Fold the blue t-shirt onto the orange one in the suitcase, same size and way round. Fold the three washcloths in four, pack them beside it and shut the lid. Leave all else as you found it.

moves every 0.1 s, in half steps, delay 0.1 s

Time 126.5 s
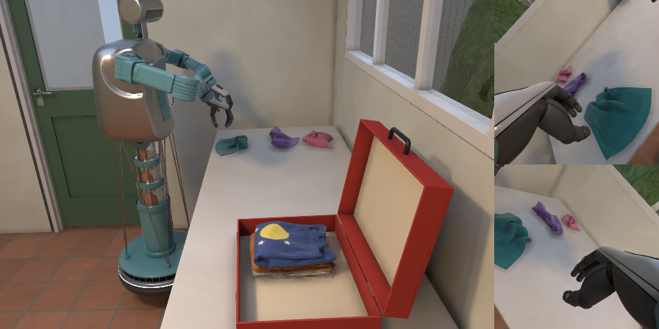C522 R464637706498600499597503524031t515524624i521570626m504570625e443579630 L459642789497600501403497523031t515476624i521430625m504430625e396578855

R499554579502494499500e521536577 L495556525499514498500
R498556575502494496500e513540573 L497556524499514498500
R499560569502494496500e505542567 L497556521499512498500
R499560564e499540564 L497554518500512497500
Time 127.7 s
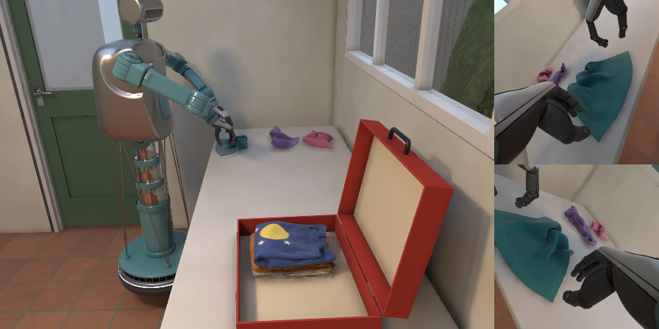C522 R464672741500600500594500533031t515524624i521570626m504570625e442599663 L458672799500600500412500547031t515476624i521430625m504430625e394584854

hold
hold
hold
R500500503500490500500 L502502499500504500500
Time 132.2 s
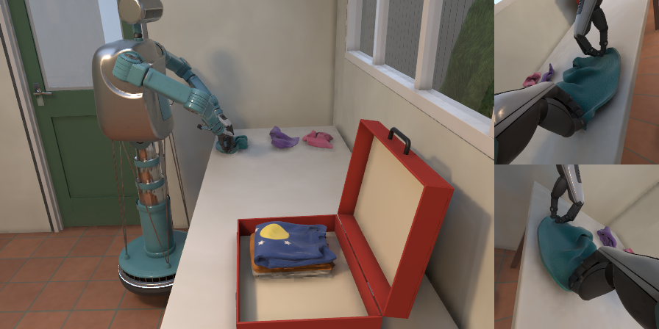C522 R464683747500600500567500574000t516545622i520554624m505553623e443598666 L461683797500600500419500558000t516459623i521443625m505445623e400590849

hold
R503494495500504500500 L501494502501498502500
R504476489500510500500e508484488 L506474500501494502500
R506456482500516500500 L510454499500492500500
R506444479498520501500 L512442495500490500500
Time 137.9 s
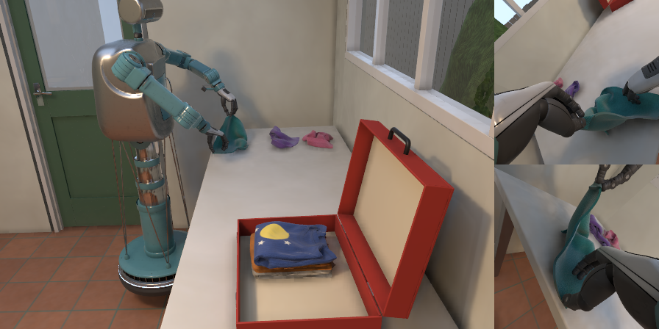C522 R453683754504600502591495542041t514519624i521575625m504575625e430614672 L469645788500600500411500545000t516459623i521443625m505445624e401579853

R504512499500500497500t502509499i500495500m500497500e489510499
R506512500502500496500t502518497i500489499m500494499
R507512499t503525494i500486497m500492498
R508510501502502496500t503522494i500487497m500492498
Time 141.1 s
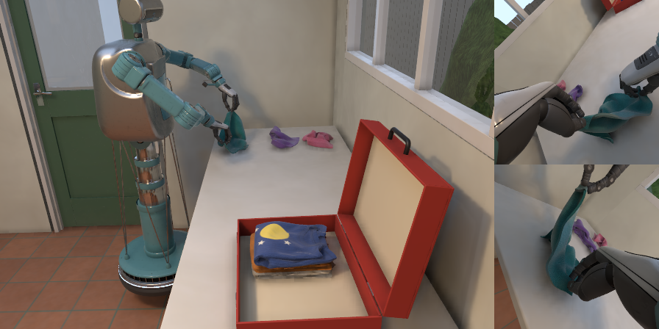C522 R462670747508600504590491542001t517543622i521560625m504558625e433612663 L471638784500600500410500543000t516459623i521443625m505445624e405579852

R520430459497502505500e526462459 L507464468500498500500
R522424458498500504500e525460458 L508464467500496500500
R520420456498500504500e525458458 L509464464
R521420453497502505500m500493497e523456459 L509464461500498500500
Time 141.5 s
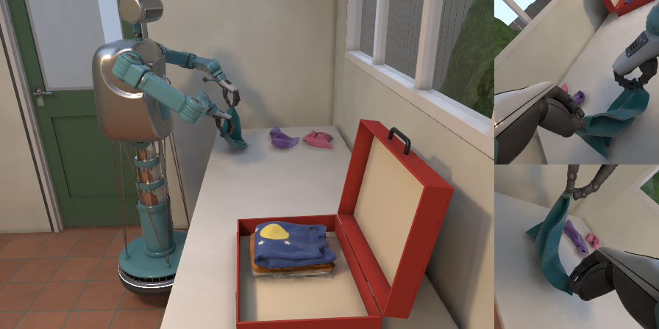C522 R466653737504600502591495541001t517543622i521560625m504558625e440601652 L473629776500600500409500540000t516459623i521443625m505445624e412581848

R521420453e519452460 L509466461
R521420453498502504500 L509466461500498500500
R521422451498500504500m501493497 L509466461
R521428448498500504500 L510468460
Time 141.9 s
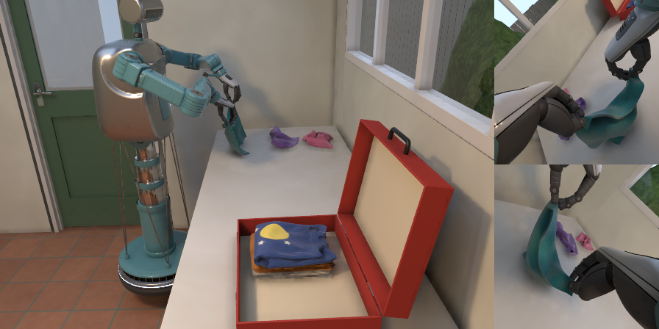C522 R470638728502600501592498540001t517543622i521560625m503558625e443594645 L475623768500600500408500539000t516459623i521443625m505445624e418581844

R521432445497502503500 L513470460
R522438442 L510472460
R520442441 L509472461
R517448440 L510474462500498500500
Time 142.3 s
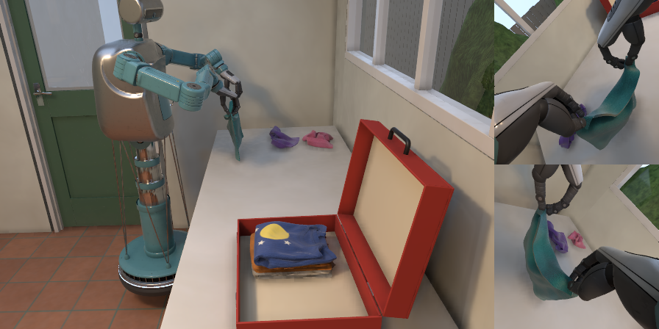C522 R475622714500600500592500540001t517543622i521560625m504558625e442584632 L477616759500600500408500539000t516459623i521443625m505445624e428582836

R516452442e486464449 L509478464
R514456443e483464449 L507480465
R514460446 L507482468
R512466450 L507482471
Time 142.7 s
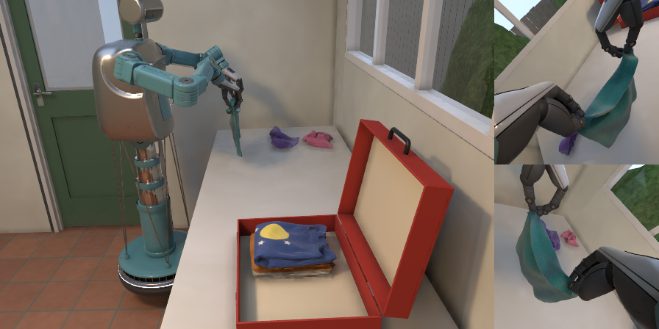C522 R478613702500600500592500540001t517543622i521560625m504558625e439577622 L479611752500600500408500539000t516459623i521443625m505445624e435581829

R512472456 L506486474
R508484472 L505492485
hold
hold
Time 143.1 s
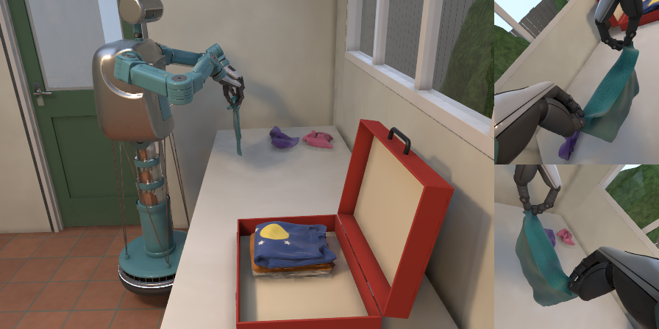C522 R479609696500600500592500540001t517543622i521560625m504558625e436574617 L480609748500600500408500538000t516459623i521443625m505445624e438581826

L498500501
hold
hold
hold
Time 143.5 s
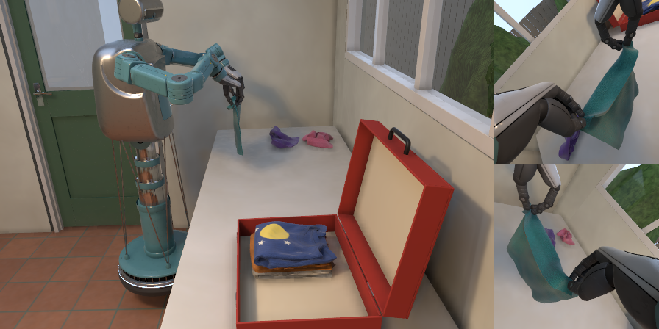C522 R479609696500600500592500540001t517543622i521560625m504558625e436574617 L480609748500600500408500539000t516459623i521443625m505445624e438581826

hold
hold
hold
hold
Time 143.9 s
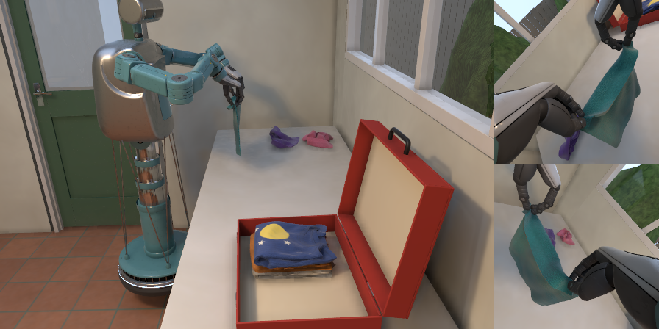C522 R479609696500600500592500539001t517543622i521560625m504558625e436574617 L480609748500600500408500539000t516459623i521443625m505445624e438581826

hold
hold
hold
hold
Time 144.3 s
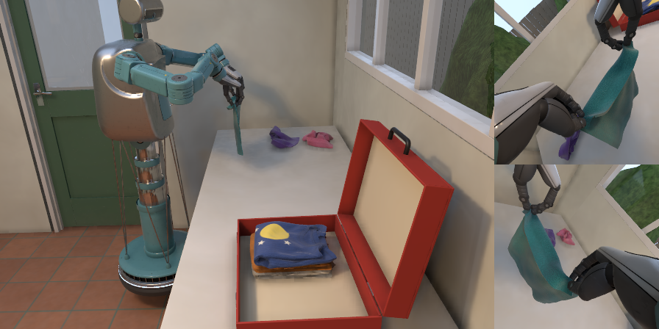C522 R479609696500600500592500540001t517543622i521560625m504558625e436574617 L480609748500600500408500539000t516459623i521443625m505445624e437581826

hold
hold
hold
hold
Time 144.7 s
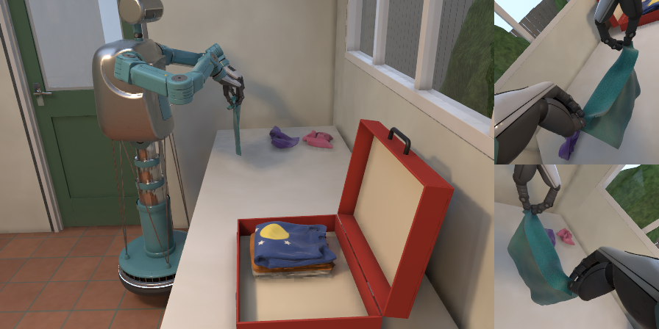C522 R479609696500600500592500540001t517543622i521560625m504558625e436574617 L480609748500600500408500539000t516459623i521443625m505445624e437581826

hold
hold
hold
hold
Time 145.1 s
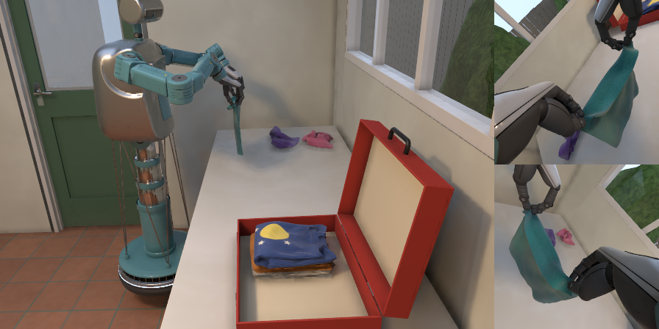C522 R479609696500600500592500540001t517543622i521560625m504558625e436574617 L480609748500600500408500539000t516459623i521443625m505445624e438581826

hold
hold
hold
hold
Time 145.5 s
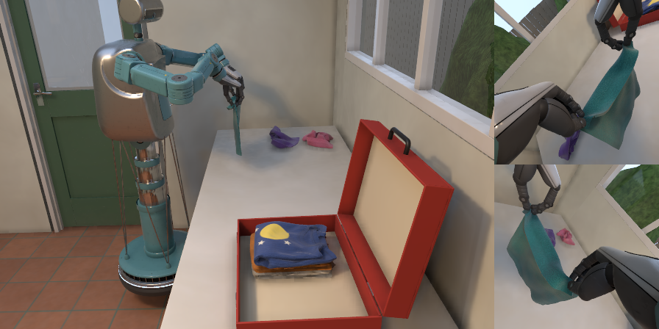C522 R479609696500600500592500540001t517543622i521560625m504558625e436574617 L480609748500600500408500539000t516459623i521443625m505445624e438581826

hold
hold
hold
hold
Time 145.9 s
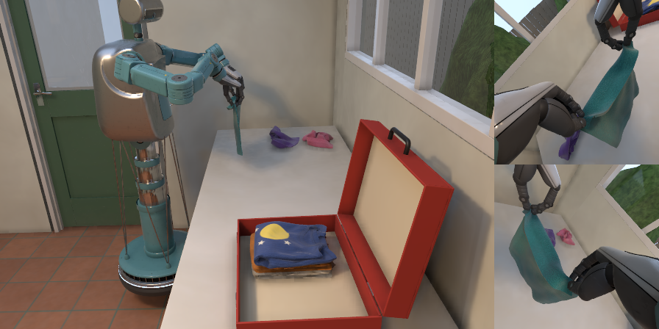C522 R479609696500600500592500540001t517543622i521560625m504558625e436574617 L480609748500600500408500539000t516459623i521443625m505445624e438581826

hold
hold
hold
hold
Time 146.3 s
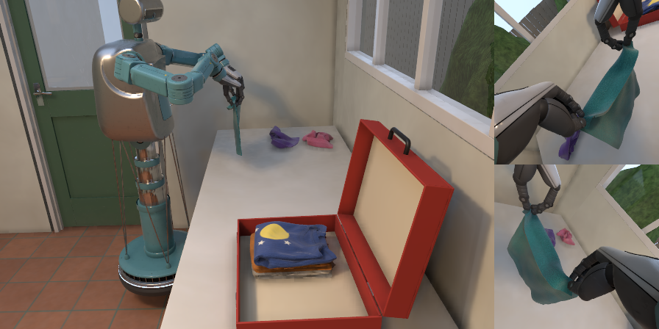C522 R479609696500600500592500540001t517543622i521560625m504558625e436574617 L480609748500600500408500539000t516459623i521443625m505445624e438581826

hold
hold
hold
R485504486 L485506489
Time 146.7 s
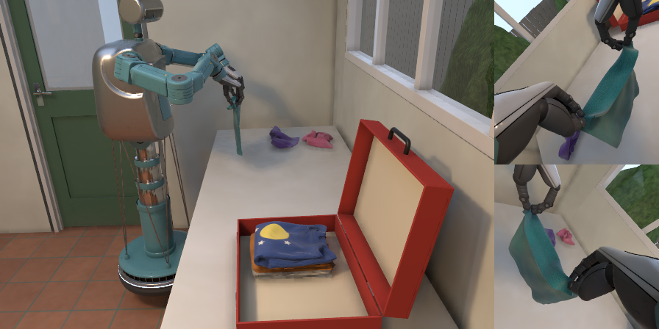C522 R479609696500600500592500540001t517543622i521560625m504558625e436574617 L480609748500600500408500539000t516459623i521443625m505445624e438581826

R471510472 L471512478
R464516465 L463518472e507508486
R467518465 L468520472
R475522471 L476522475
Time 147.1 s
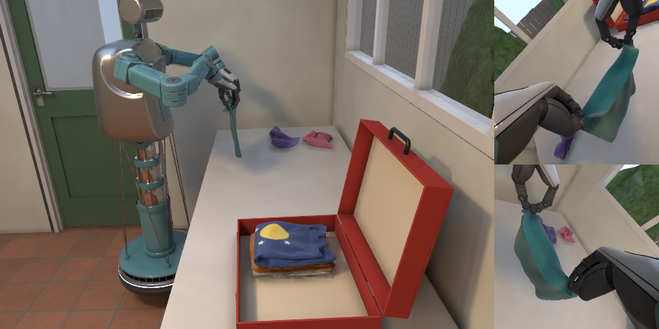C522 R474612691500600500592500540001t517543622i521560625m504558625e431575612 L474612744500600500408500539000t516459623i521443625m505445624e438582824

R484524475 L484526482
R494528481 L497530487
R507532489 L513534491
R525538492 L532540494
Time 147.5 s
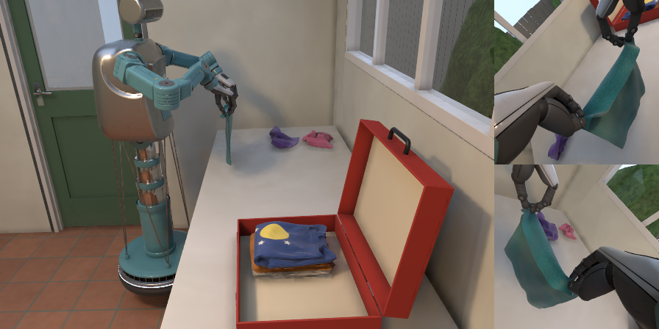C522 R471617686500600500592500540001t517543622i521560625m504558625e425577607 L472618740500600500408500539000t516459623i521443625m505445624e439585821

R540544495 L543544495
R549546495 L549544495
R551546498 L551544498
R553542497500500500500e514510517 L550542500500500500500
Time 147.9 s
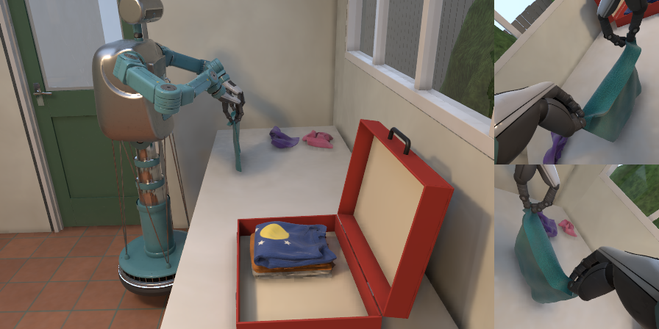C522 R481627685500600500592500540001t517543622i521560625m504558625e426582609 L482628739499600500408499539000t516459623i521443625m505445624e439590818

R551542498500500503500 L548540498500500503500
R551540498 L548540498
R551540498498500501500 L551540498501500502500
R551540498498500501500 L551540498501500502500e510502475
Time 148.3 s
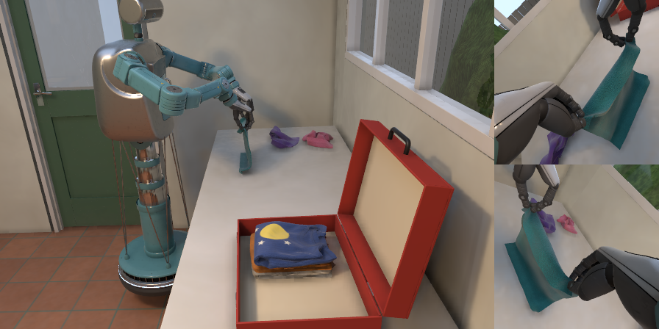C522 R492636684498600499592502540001t517543622i521560625m504558625e430584614 L493637739497600501408497539000t516459623i521443625m505445624e440592814

R551540498500500503500 L551538498
R550540500500500503500 L550536500501500502500
R550538500498500501500 L548538501
R550536500498500501500 L547536499501498502500
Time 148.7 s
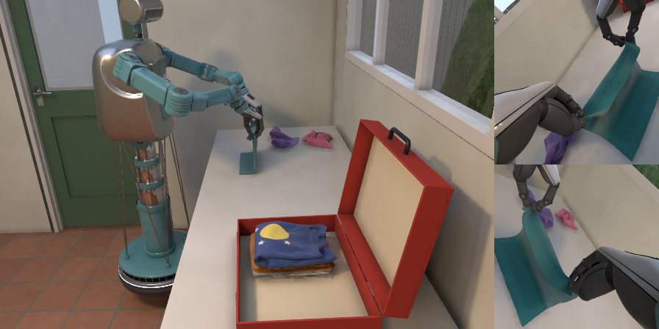C522 R501644684496600498592505540001t517543622i521560625m504558625e433586619 L502644738496600502408495539000t516460623i521443625m505445624e441592810

R547536499498500501500 L546536498
R544536499498500501500 L544534499501500502500
R541534499 L541534499500500503500
R540532500498500501500 L540532500
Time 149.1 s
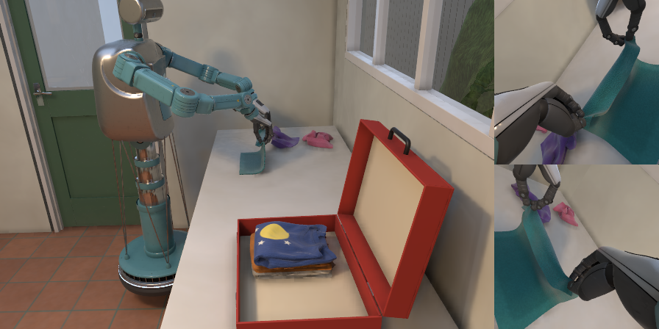C522 R512652684494600497592507540001t517543622i521560625m504558625e438589629 L512652738493600502408493538000t516460623i521443625m505445624e444594800

R537532500 L537532500501500502500
R537530500 L534530500
R534528500498500501500 L533526498
R530524501 L531524500500500500500
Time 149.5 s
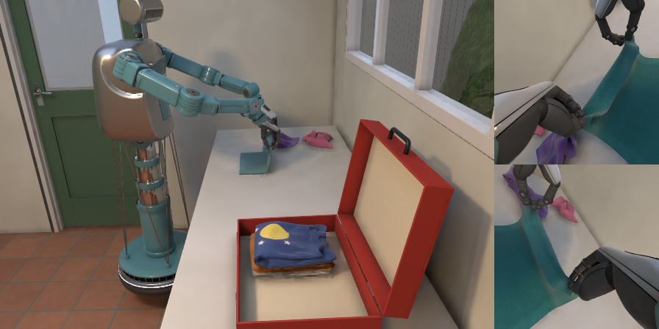C522 R519659684492600496591508540001t517543622i521560625m504558625e442591638 L520659738492600503408492538000t516460623i521443625m505445624e445594791

R527520501 L527522501
R516514500500500500500 L516512500
L506504500
hold
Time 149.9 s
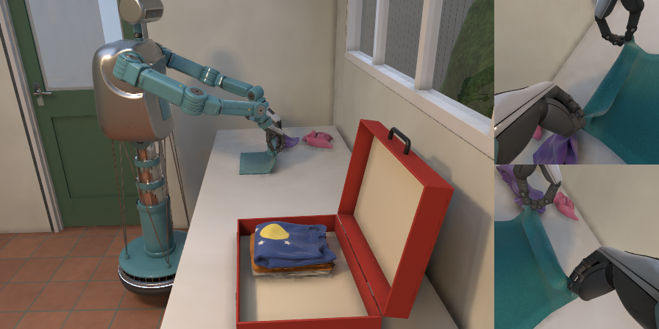C522 R523662684492600496591509540001t517543622i521560625m504557625e443592643 L523662738492600503408492538000t516460623i521443625m505445624e446594785

hold
hold
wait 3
R489496499 L487496500
R475492498 L474490501
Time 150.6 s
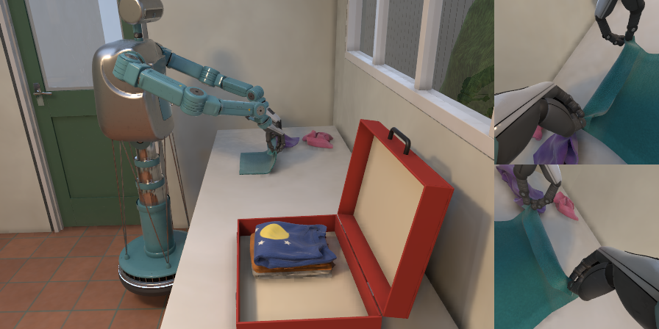C522 R523662684492600496591509540001t517543622i521560625m504557625e443592642 L523662738492600503408492538000t516460623i521443625m505445624e446594786

R465490496e485494455 L463490503501500502500
R459492495e485494455 L459492501
R456496498e482498457 L456498501e490504543
R453502498 L456500501
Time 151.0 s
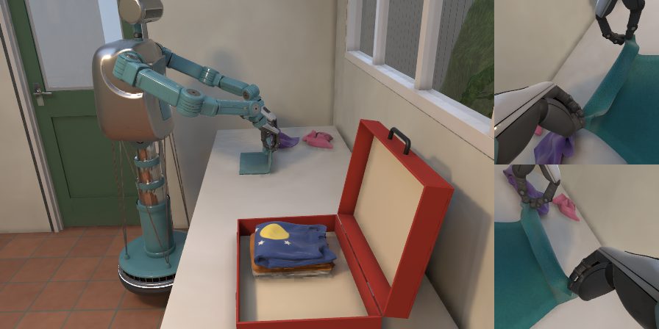C522 R515660683492600496591509540001t517543622i521560625m504557625e439591633 L515660738492600503408491538000t516460623i521443625m505445624e444596796

R456506498 L456506501
R459510498 L459512498
R465514499 L465516499
R470514499 L470514499
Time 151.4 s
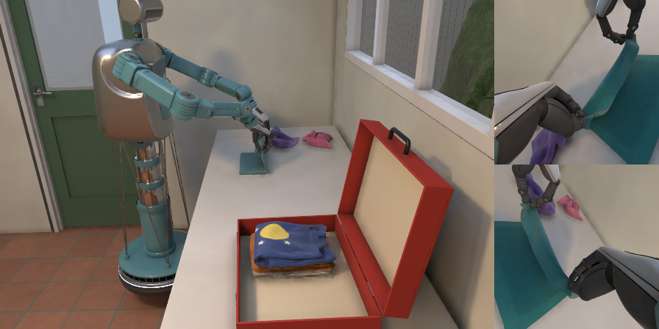C522 R506661683492600496591509540001t517543622i521560625m504557625e435593627 L506661738492600503408491538000t516460623i521443625m505445624e441598801

R482510500 L482510500
hold
hold
hold
